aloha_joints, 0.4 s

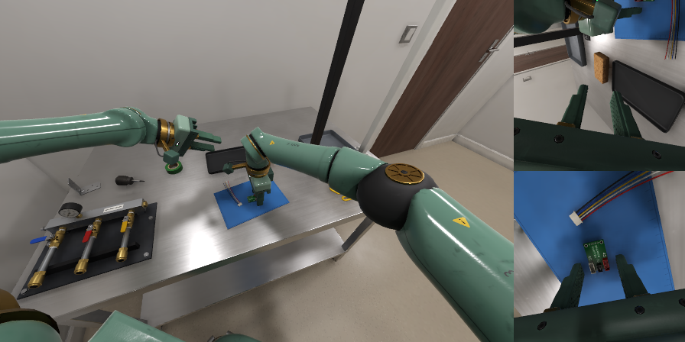R joints 96 -17 -104 48 -113 92 -84, 526 120 815, 0 0 -100, 85 53 0, 45. L joints 120 78 -116 117 105 -26 63, 556 267 979, 62 -57 -53, -9 63 -77, 32. Torso joints 245. Camera 185 23 1283, 68 20 -70, 28 -96 0
[2.089, 1.353, -2.031, 2.041, 1.831, -0.461, 1.092, 0.29, 1.675, -0.298, -1.819, 0.835, -1.971, 1.604, -1.470, 0.41, 0.245]

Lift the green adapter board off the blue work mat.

[2.089, 1.353, -2.031, 2.041, 1.831, -0.461, 1.092, 0.29, 1.674, -0.298, -1.819, 0.833, -1.971, 1.603, -1.470, 0.10, 0.245]
